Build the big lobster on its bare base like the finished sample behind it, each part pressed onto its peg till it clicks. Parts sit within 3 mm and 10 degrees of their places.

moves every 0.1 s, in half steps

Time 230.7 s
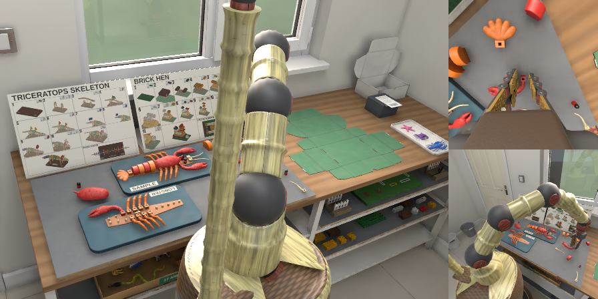C535 R544742604500600499600500495026e538604524

hold
hold
R502496499503500500474
hold
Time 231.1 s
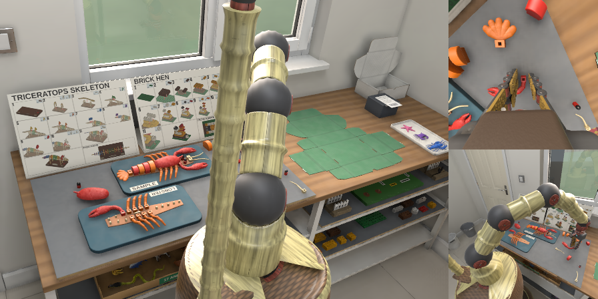C535 R544742604500600500600500496026e538604524

R500496497500500500500
hold
hold
hold
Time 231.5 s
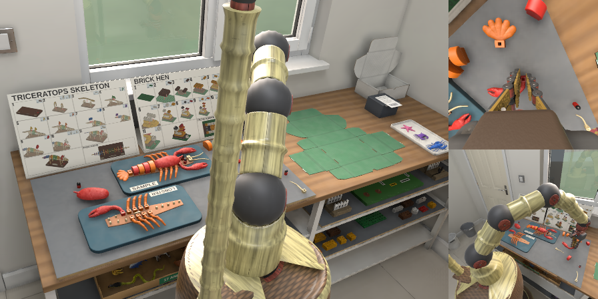C535 R544742604500600500600500496013e538604524

hold
hold
hold
hold
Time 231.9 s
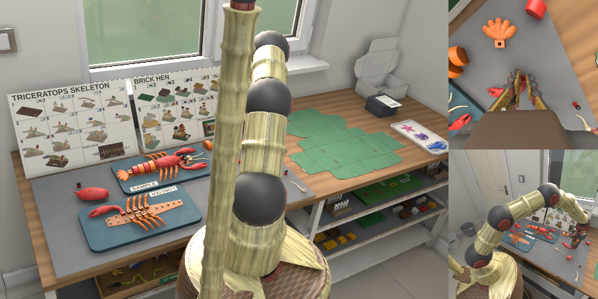C535 R544742604500600500600500496012e538604524

R500476497
R499454496
R495430491
R486420481
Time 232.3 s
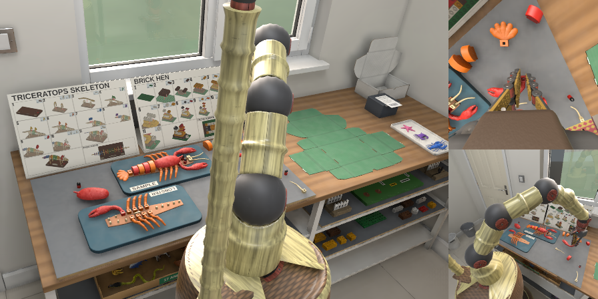C535 R544732603500600500600500495012e538599521

R466428461
R445448439498498501500
R426474421498496501500
R417488410500494500500
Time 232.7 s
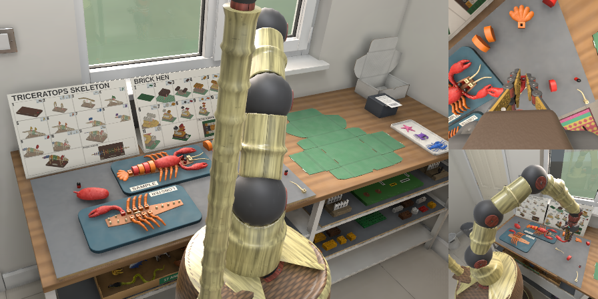C535 R530723590500600501600500497012e532586511

R414496403499494498500
R414496403498494501500
R415498404497492503500
R416498406498490501500
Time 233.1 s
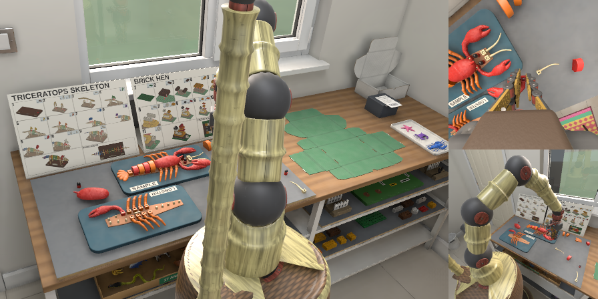C535 R511723570501600501600499503012e523577500

R413496406498490501500
R414496403498488501500
R415496404498486501500
R415498404498486501500
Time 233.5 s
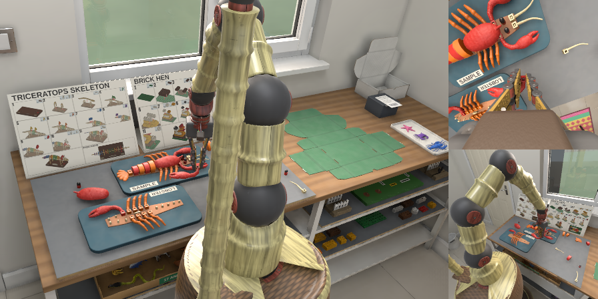C535 R492723550501600501599499512012e514572489

R413498406498484501500
R412496404497482503500
R412496404497482503500
R413498406498480501500
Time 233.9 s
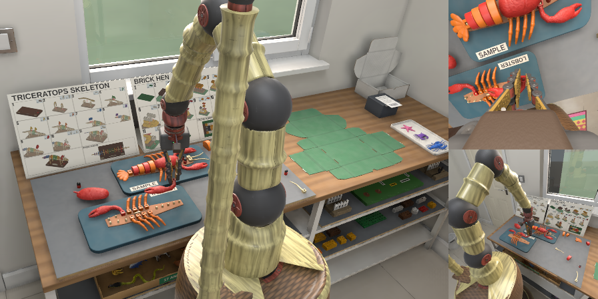C535 R473723530501600501597499525012e505568478

R413498406498478501500
R413496406497478503500
R415496404497478503500
R415498407497478503500
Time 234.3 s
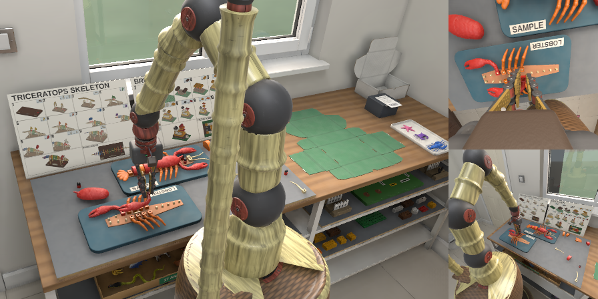C535 R454723510501600501591499541012e496567468

R422498416497480503500
R436498431497484503500
R459498456497490503500
R479504479498494501500
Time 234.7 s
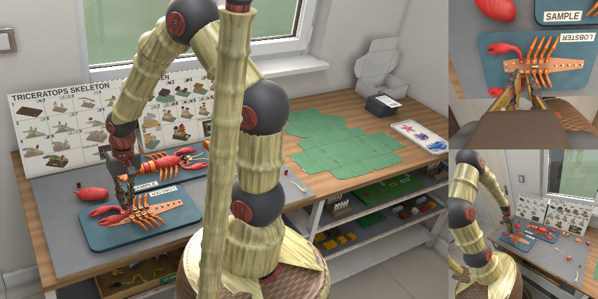C535 R442723497501600500587499550012e490567462

R492524494
R499544498
R503544500
R503528500
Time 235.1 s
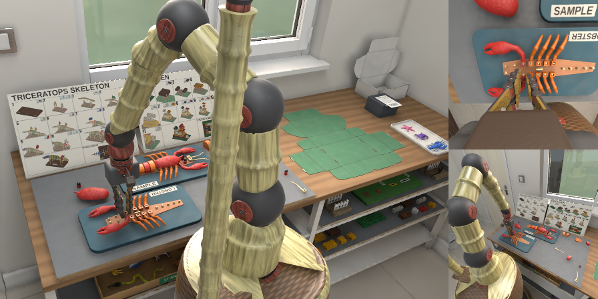C535 R441732497501600500586499550012e485572465

R503510500
hold
hold
R500498500
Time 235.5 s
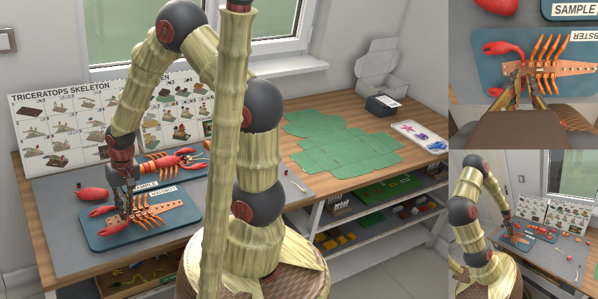C535 R441733496500600500586500550012e484573465

hold
R501504502
R503508500
R504508499
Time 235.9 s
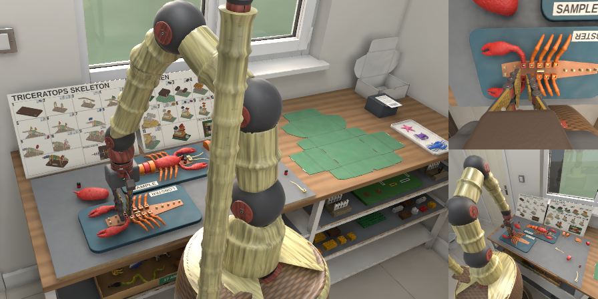C535 R441735497501600500586499550012e483574466

R503504500
R503504500
R502504499
R502502499
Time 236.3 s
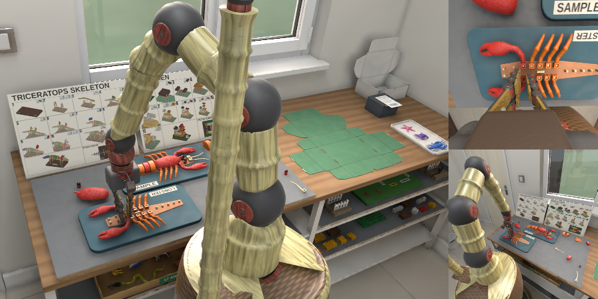C535 R441736497501600500586499550012e482575467

hold
R502498499500500503500
hold
hold
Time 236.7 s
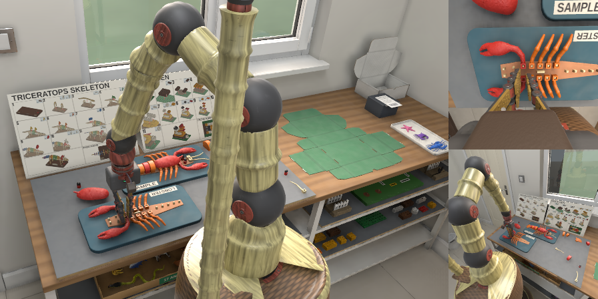C535 R441736497500600500586500550012e482575467

R502498499500500500510
R502498499500500500507
hold
R502496499498500501500
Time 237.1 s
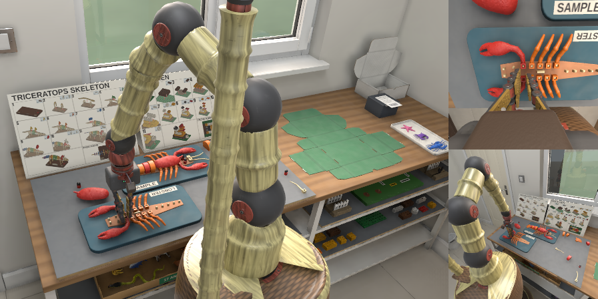C535 R441736497500600501586499550013e482575467

hold
hold
hold
R503492500
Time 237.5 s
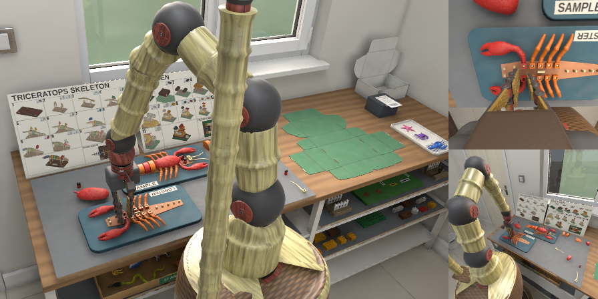C535 R441736497500600500586500550019e482575467

R503484500
hold
hold
hold
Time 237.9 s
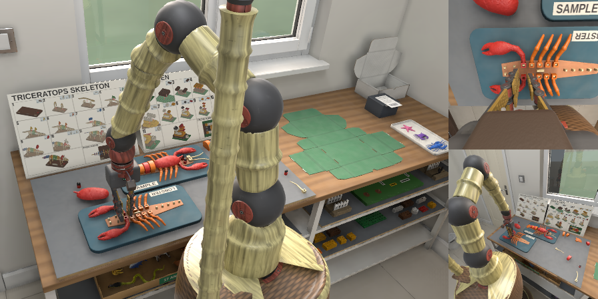C535 R441735497500600500586500550019e483574466

R501496502500500500481
R503496500
hold
hold
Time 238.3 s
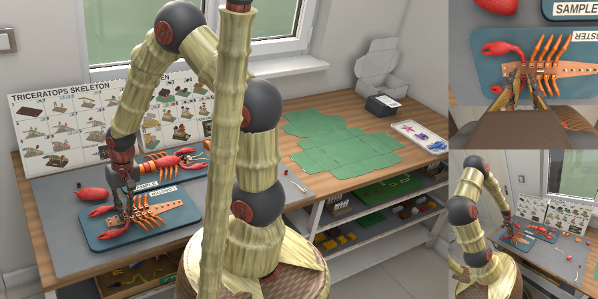C535 R441734497500600500586500550013e483574466

hold
hold
hold
hold
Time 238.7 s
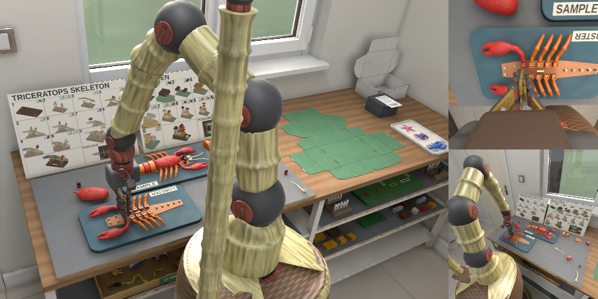C535 R441734497500600500586500550000e483574466

R502500499
R503508497
R504514499
R504516499
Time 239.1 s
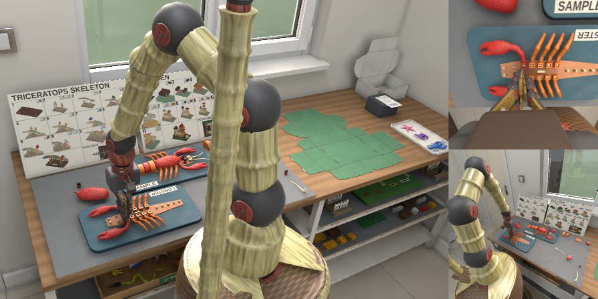C535 R441737496500600500586500550000e482575467

R503510500
hold
R503508500
hold
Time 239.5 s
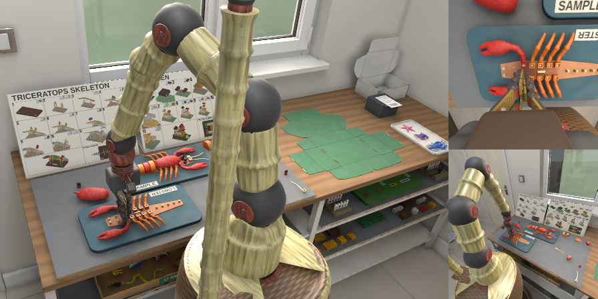C535 R441737496500600500586500550000e482575467

hold
R503490500
R504470502500500500520
R510446505500504500500
R518432511500508500500
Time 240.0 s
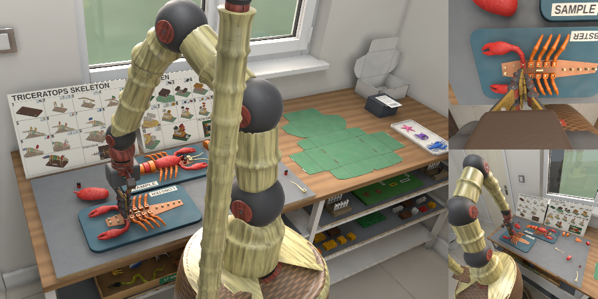C535 R442732497500600500587500549000e485572465

R538450528500518500500
R560476548500530500500
R576492567500542500500
R587496576500548500500
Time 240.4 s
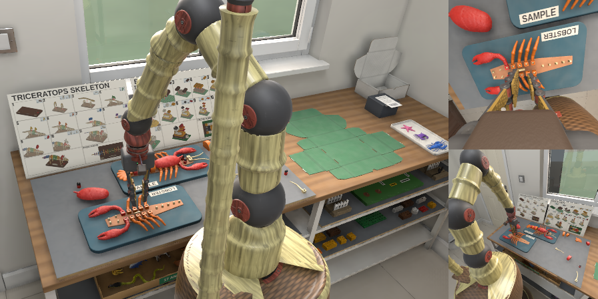C535 R453725506499600500595501530025e495567467

R591498578500548500500
R592498576502548499500
R591496578502550499500
R591498578500550497500
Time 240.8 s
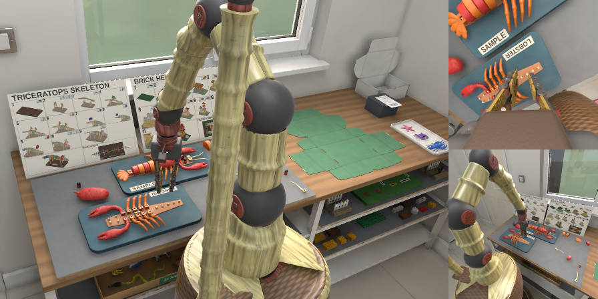C535 R472725523499600500600501494026e504567474

R592498579500548497500
R592498579503548497500
R591498578503548497500
R591498575500546497500
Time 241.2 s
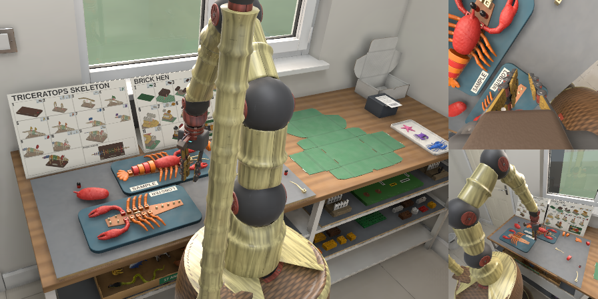C535 R492725539499600500591501459026e513569483

R591498578500544497500
R592498579503544497500
R591498578503542497500
R588498575502540499500
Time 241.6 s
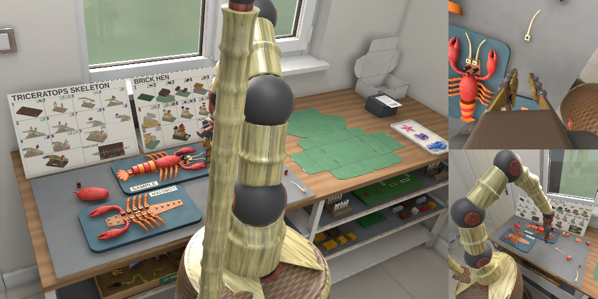C535 R512725556499600500574500432026e522573492

R579502567502536499500
R565510557502530499500
R544534536500518497500
R523554517502508496500
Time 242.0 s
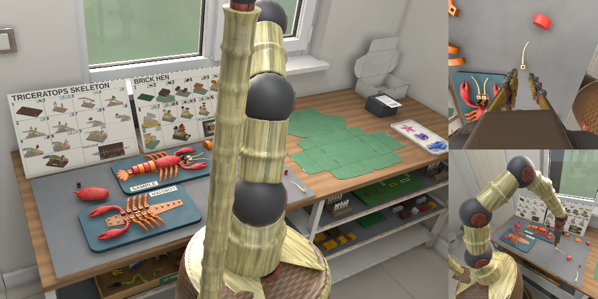C535 R526728568499600499557500418026e529579501

R507552505503504497500
R500532500
R500512497
R499502496
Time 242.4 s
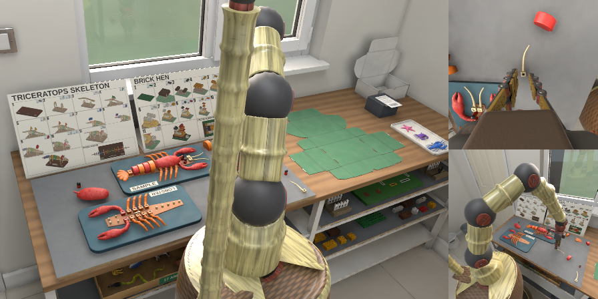C535 R527737569500600500556500417026e529584505

hold
hold
R500514497
R500528497500498500500
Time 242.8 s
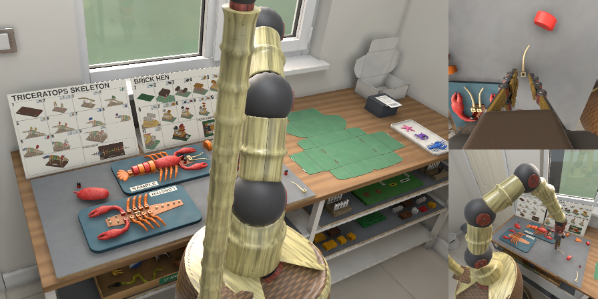C535 R527738569500600500556500417026e529584506

R500526497
R500510500
R500500497
hold
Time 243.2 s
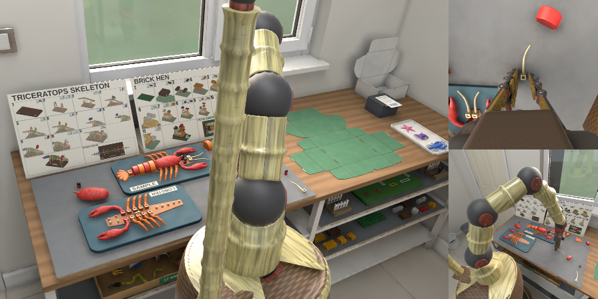C535 R527742569500600500556500417026e529587508

hold
R502496499500500500474
hold
hold
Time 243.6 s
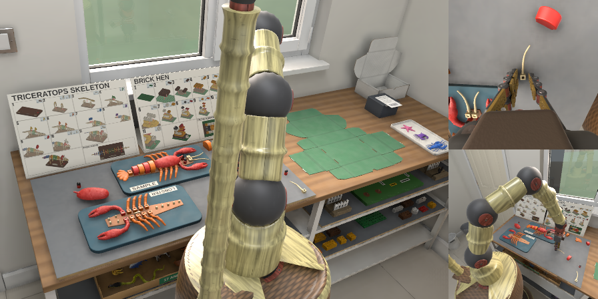C535 R527742569500600500556500417026e529587508

hold
hold
hold
hold
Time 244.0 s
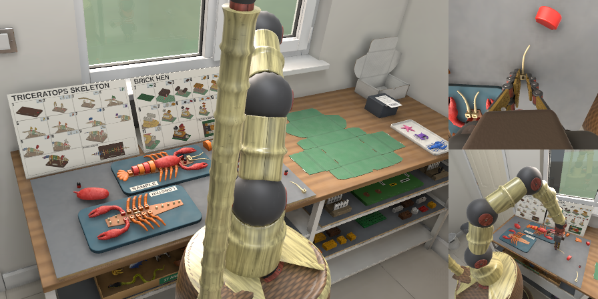C535 R527742569500600500556500417013e529587508

hold
hold
hold
hold
hold
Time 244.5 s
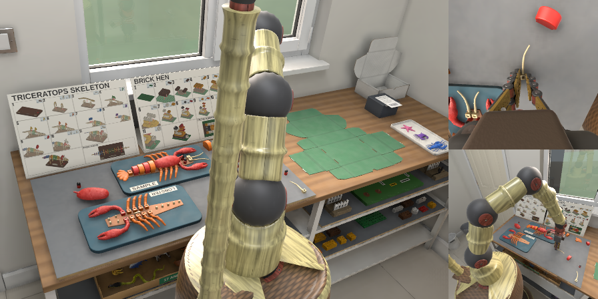C535 R527742569500600500556500417012e529587508

R500478497
R497456497
R493432492500496500500
R487420485500490500500
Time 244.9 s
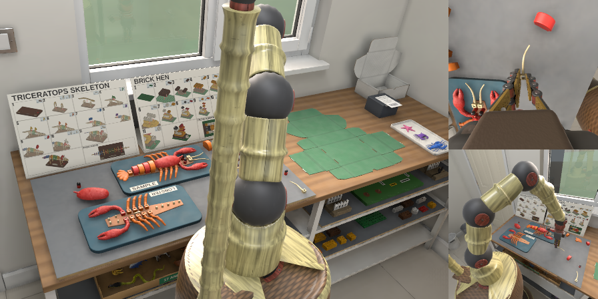C535 R526732568500600500558500419012e529582503

R466428473500474500500
R448448458498456501500
R430474444497442500500
R420490437499432498500
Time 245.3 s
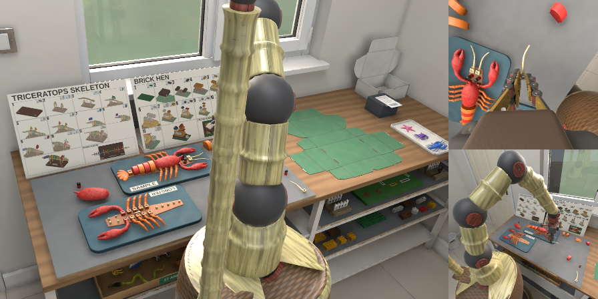C535 R514723559501600500583500444012e524573493

R416498433500428500500
R417496434500428503500
R418496433498426501500
R418498433498426501500
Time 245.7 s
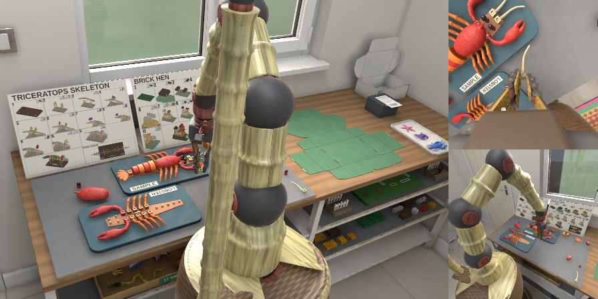C535 R496723545501600501600499496012e515570485

R416500433498426501500
R417498434498424501500
R417496434498424501500
R417496434498424501500
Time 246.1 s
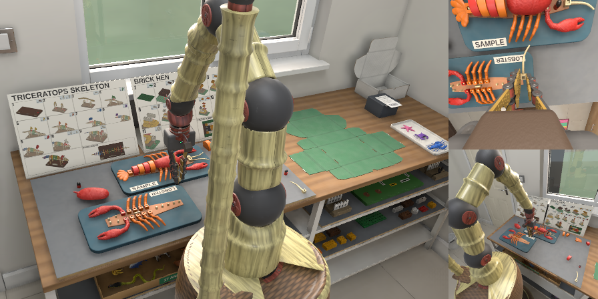C535 R477723531501600501587499550012e507568479

R417498434498422501500
R417498434498422501500
R417498434497422503500
R417498434497422503500
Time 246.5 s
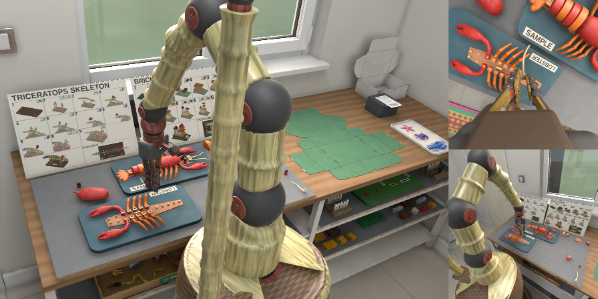C535 R459723518501600500545499589012e498568472

R417498434500424503500
R417498434500424503500
R418498436498424501500
R420498437498424501500
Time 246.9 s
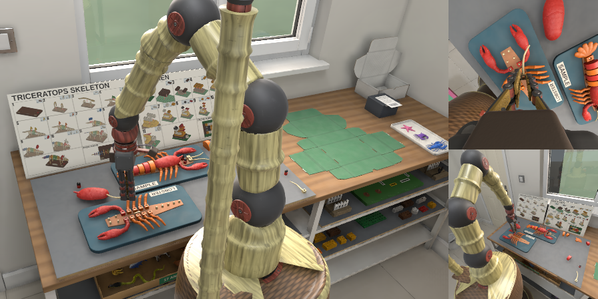C535 R440723504501600501489499599012e490569466

R428498444497432503500
R438498453497444503500
R461500470498464501500
R480504486498482501500
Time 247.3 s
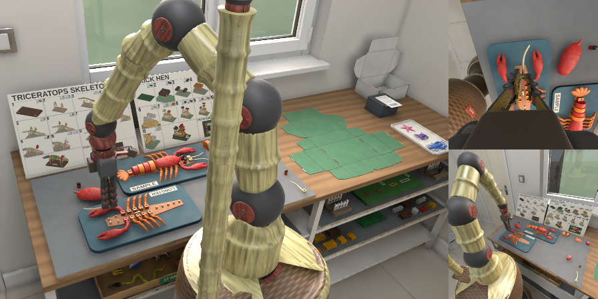C535 R429724495501600500455500589012e483570462

R495524494498492501500
R502544499
R501544502
R501530502
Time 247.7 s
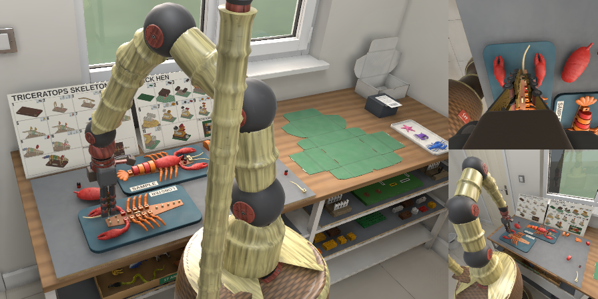C535 R428732495501600500453501588012e478575464

R502512499
hold
hold
R503496500
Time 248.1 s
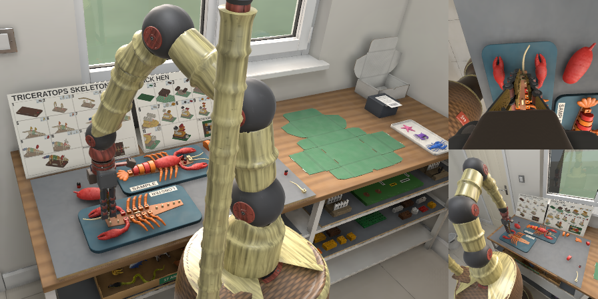C535 R428733495500600500453500588012e477576465

hold
hold
R504496502
R505498503
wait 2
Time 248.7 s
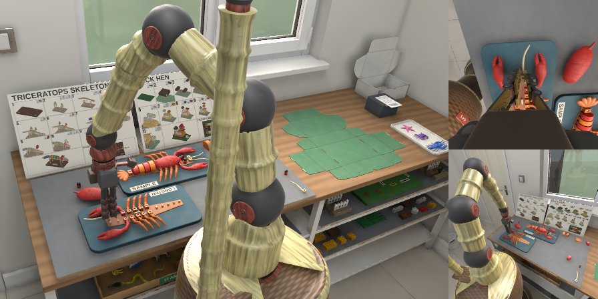C535 R428733496500600500453500588012e477576465

hold
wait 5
R502502499
R502506499
R503506500
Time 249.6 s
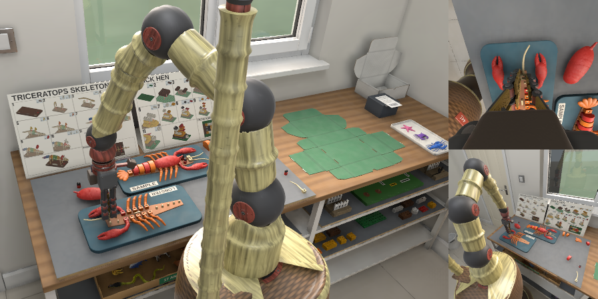C535 R428734495500600500453500588012e477577465

R503504500
R503504500
R503504500
hold
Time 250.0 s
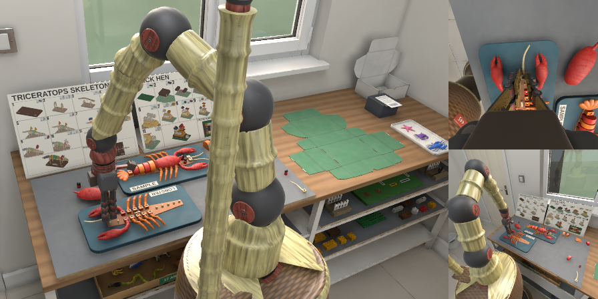C535 R428736496500600500453500588012e476578466

hold
hold
R502496499501500502510
R502498499501500502507
hold
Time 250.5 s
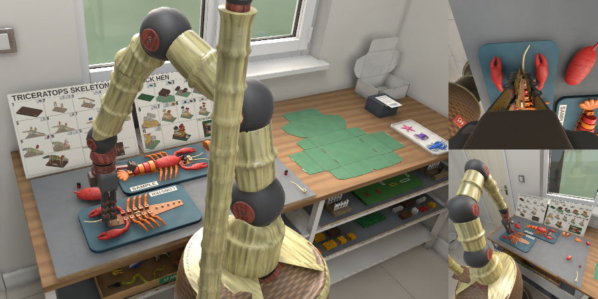C535 R428736495500600500453500588012e476578466

hold
R503496500
hold
R503492500
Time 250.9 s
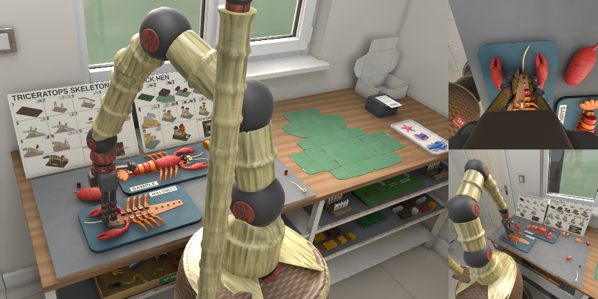C535 R428736495500600500453500588020e476578466

R503486500
R503486500500500500480
hold
hold
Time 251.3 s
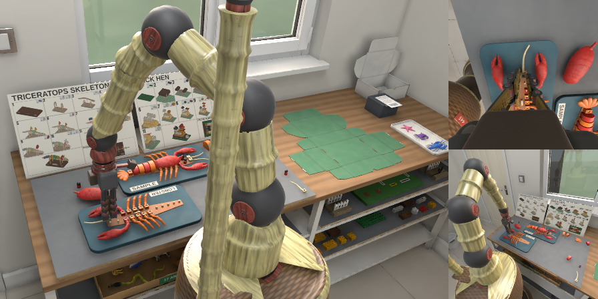C535 R428735495500600500453500588009e477577465

hold
hold
hold
R503500500
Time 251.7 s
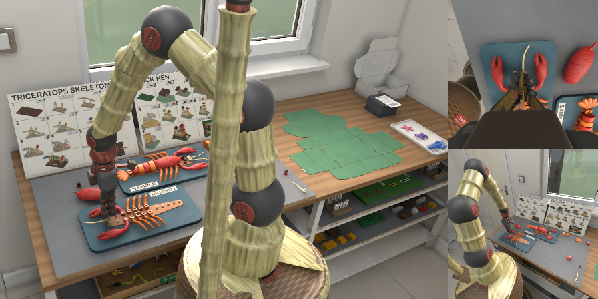C535 R428735495500600500453500588000e477577465

R501506502
R501512502
R501516502
R503512500
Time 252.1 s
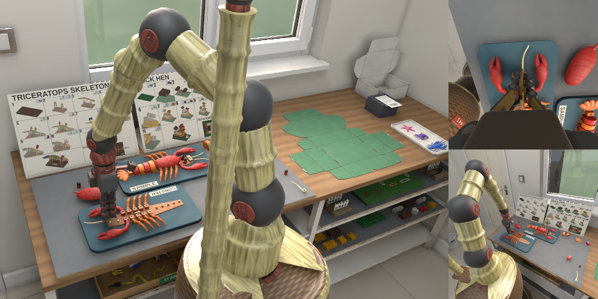C535 R428737496500600500453500588000e475578466

hold
hold
R503492500
R504472502500500500520
